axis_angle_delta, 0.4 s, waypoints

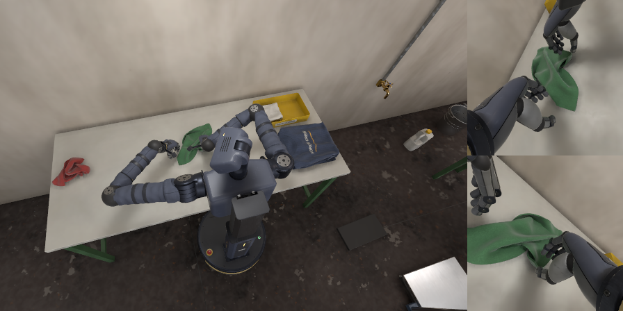R 445 86 863, 4 0 -100, 100 0 4, 28, tips 15 25 124, 21 68 125, 4 69 125, -13 69 122, -28 71 109. L 429 269 889, -3 3 -100, -73 68 5, 45, tips 15 -16 124, 21 -76 125, 4 -77 125, -13 -77 122, -28 -80 109. Base. Camera -368 184 2170, 47 -18 -87, -28 -96 5

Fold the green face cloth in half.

right position: -0.4 0.0 -3.8; rotation: 0.20 -0.12 -0.97 1.8; thumb: 0.0 0.1 0.0; index: 0.0 0.0 0.0; middle: 0.0 0.1 0.0; ring: 0.0 0.0 0.0; little: 0.0 0.0 0.0
left position: 0.0 0.0 0.0; gripper: 4.6; thumb: 0.0 0.1 0.0; index: 0.0 -0.1 0.0; middle: 0.0 -0.1 0.0; ring: 0.0 -0.1 0.0; little: 0.0 -0.1 0.0
base: 0.0 0.0 0.0
